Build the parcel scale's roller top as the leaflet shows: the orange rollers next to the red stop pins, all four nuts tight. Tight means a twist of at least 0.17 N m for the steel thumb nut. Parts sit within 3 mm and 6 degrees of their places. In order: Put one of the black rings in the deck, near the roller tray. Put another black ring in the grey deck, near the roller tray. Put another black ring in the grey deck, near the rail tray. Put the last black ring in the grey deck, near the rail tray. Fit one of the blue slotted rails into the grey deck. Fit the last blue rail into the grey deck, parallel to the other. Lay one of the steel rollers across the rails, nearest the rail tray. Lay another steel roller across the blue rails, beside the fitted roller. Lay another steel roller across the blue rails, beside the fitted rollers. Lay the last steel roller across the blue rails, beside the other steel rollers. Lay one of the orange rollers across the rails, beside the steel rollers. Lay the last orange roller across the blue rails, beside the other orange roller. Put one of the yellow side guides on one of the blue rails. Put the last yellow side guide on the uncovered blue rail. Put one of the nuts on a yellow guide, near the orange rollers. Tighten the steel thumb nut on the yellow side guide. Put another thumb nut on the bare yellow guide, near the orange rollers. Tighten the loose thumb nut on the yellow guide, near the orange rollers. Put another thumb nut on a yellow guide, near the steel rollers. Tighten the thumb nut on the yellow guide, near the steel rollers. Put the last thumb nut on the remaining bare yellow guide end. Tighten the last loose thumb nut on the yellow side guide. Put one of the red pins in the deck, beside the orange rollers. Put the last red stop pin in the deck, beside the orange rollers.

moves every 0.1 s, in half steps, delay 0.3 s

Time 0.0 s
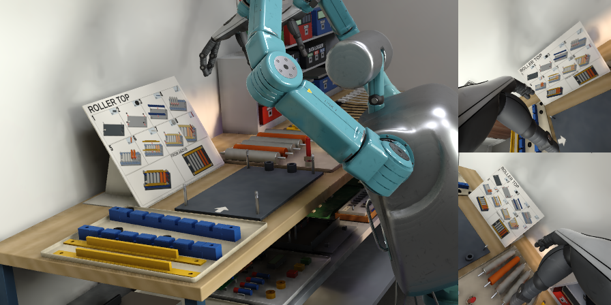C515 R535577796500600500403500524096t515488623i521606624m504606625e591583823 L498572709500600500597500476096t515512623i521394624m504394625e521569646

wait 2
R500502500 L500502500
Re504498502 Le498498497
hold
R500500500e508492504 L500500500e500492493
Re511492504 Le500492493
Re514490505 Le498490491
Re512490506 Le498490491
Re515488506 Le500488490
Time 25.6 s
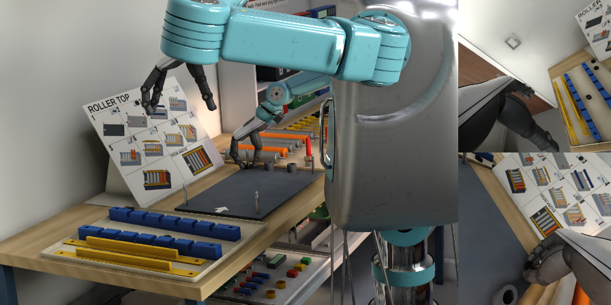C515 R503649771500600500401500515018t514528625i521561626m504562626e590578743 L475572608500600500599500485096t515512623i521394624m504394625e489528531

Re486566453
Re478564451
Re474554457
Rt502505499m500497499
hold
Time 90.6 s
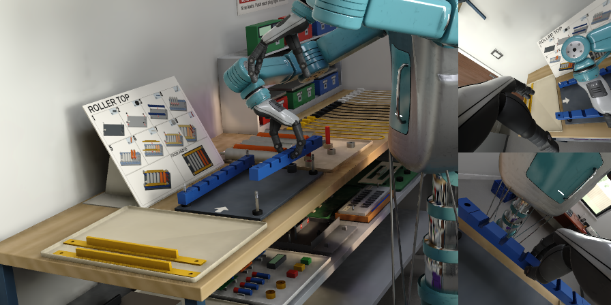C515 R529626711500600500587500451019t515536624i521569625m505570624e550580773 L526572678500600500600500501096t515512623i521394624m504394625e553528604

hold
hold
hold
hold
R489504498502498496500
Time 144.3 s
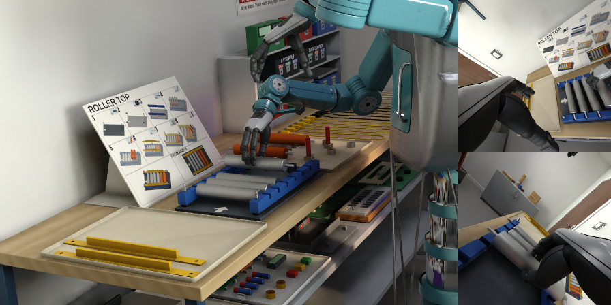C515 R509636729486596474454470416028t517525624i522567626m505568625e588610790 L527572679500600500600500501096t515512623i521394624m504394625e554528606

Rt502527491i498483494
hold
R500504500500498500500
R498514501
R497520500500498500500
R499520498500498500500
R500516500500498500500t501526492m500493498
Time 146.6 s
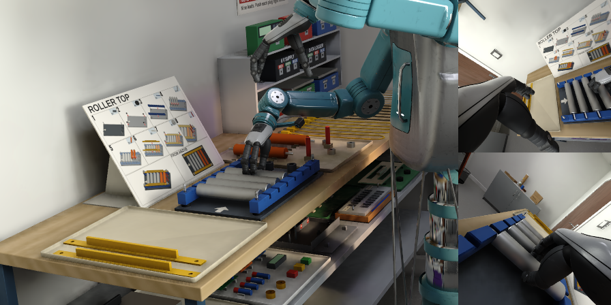C515 R509645729486596474456470415030t515524624i520568625m504569625e590611788 L527572679500600500600500501096t515512623i521394624m504394625e554528606

Rt500496500i500504500m500504500
hold
Rt500498500i500501500m500503500
R500502500m500502500
R500498500
R500482500
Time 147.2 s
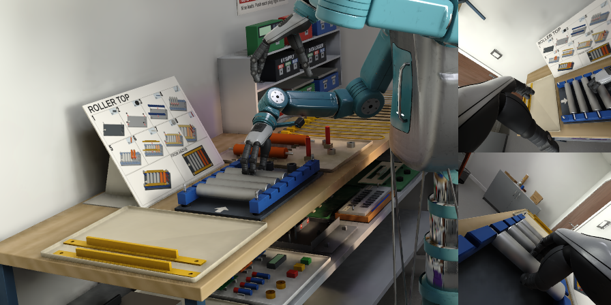C515 R509645729486595474456470415038t515519624i521573625m504572625e590611788 L527572679500600500600500501096t515512623i521394624m504394625e554528606

R500462500
R499440506m500499500
R501428517502500499500t500501500
R503434550503500498500i500501500
R507450588505500496500
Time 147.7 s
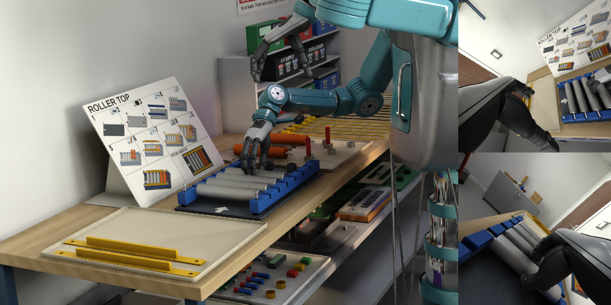C515 R509641729486595474456470415040t515519624i521573625m504574625e589611789 L527572679500600500600500501096t515512623i521394624m504394625e554528606

R507472615505502496500t500501500
R508490630506502495500
R507500635506502495500e525472556
R507500635508500497500e522472549
R509502634508500497500
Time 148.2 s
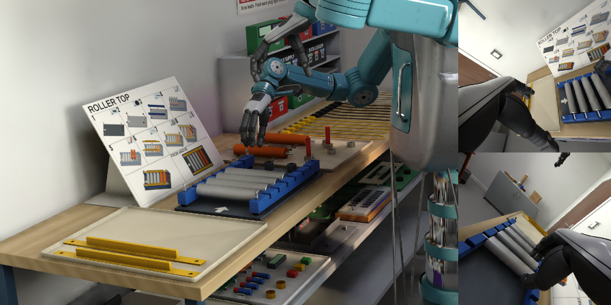C515 R510626749487597478454474415038t515520624i521574626m504573625e590603804 L527572679500600500600500501096t515512623i521394624m504394625e554528606

R508500632506502495500
R508502630505502496500
R508504622506502498500
R506516604506502498500
R503528583505500496500
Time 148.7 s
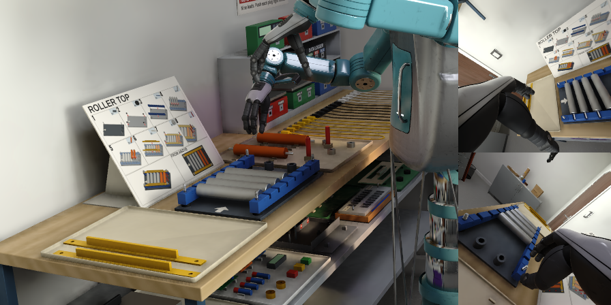C515 R512626781490598483453480414038t515520624i521574626m504573625e595596814 L527572679500600500600500501096t515512623i521394624m504394625e554528606

R502540552505500496500
R500542523
R502530506
hold
R500502500
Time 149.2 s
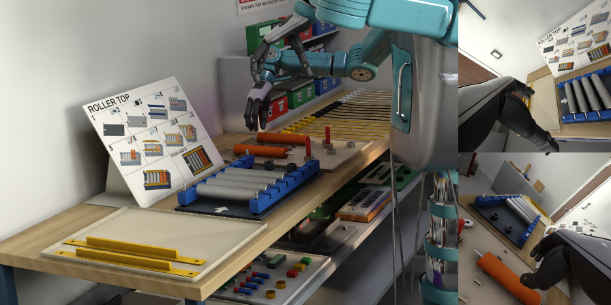C515 R514633807493599486452484414038t515520624i521574626m504573625e594591818 L527572679500600500600500501096t515512623i521394624m504394625e554528606

hold
hold
R499522498
R498544497500502500500
R498554497
R499550498
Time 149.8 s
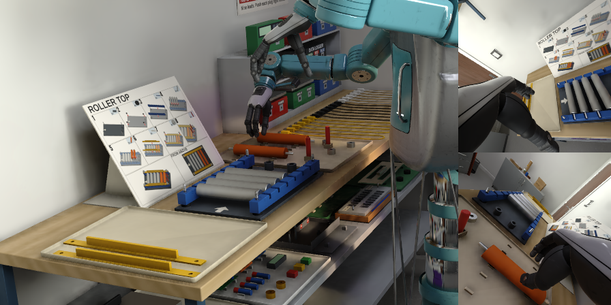C515 R514636807493599487452485414038t515520624i521574626m504573625e594592818 L527572679500600500600500501096t515512623i521394624m504394625e554528606

R500540500
R500528500
R500514500
hold
hold
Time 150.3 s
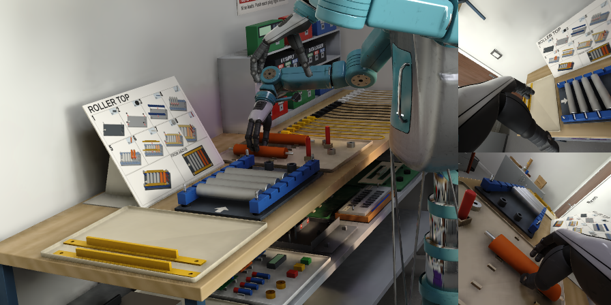C515 R513647806493599487451485414038t515520624i521574626m504573625e592595814 L527572679500600500600500501096t515512623i521394624m504394625e554528606

hold
Rt500505500i501495500m500496501
hold
Rt500505500i500494500m500495500
Rt500499500i500499500m500494500
Rt500505499i500496499m500498499
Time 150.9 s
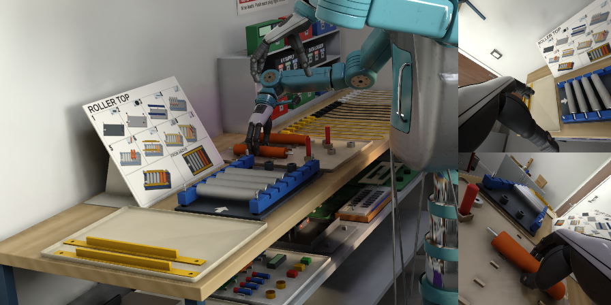C515 R513649806492599487451485414034t515522624i521571626m504571625e592595814 L527572679500600500600500501096t515512623i521394624m504394625e554528606

Rt501516496i500490497m500496498
Rt502526493i499485496m500493497
Rt502526492i499484495m500492497
R500490500t502526492i499483495m501490497
R500474500
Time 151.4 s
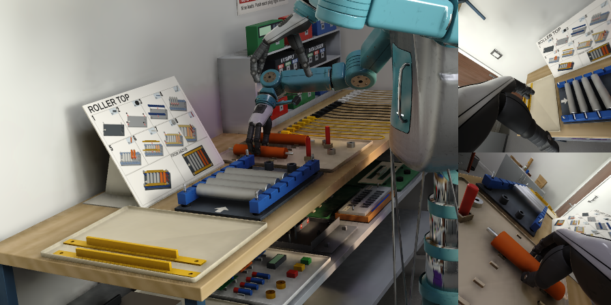C515 R513649806492599487451485414029t515525624i521568625m504569625e592595814 L527572679500600500600500501096t515512623i521394624m504394625e554528606

R498450501
R501432502
R501420492498500501500
R501416474497500502500
R502430446494500502500
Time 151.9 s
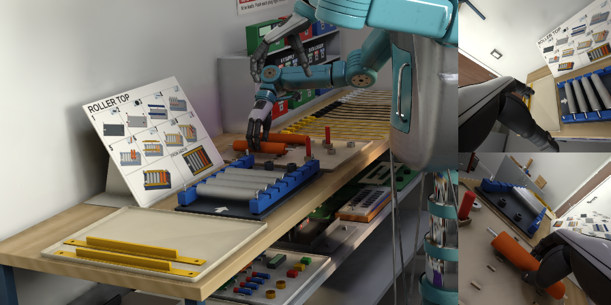C515 R513642807492599487451485414028t515525624i521567625m505568625e593593816 L527572679500600500600500501096t515512623i521394624m504394625e554528606

R503456418494500502500
R504482399494498502500
R503494395494498502500
R502498393492498503500
R502500393494498505500
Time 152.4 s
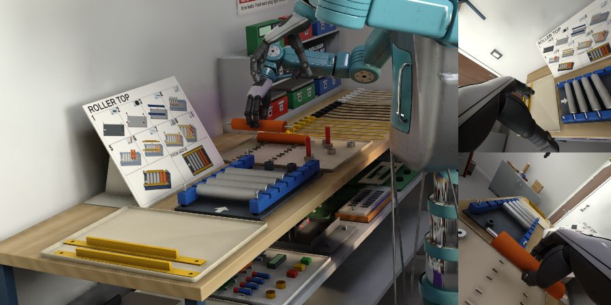C515 R514626793491598484451482415028t515525624i521567625m505568625e597594817 L527572679500600500600500501096t515512623i521394624m504394625e554528606

R503498395494500505500
R503498395494500502500
R503500395494498502500
R501504396494498505500
R503514408494500505500
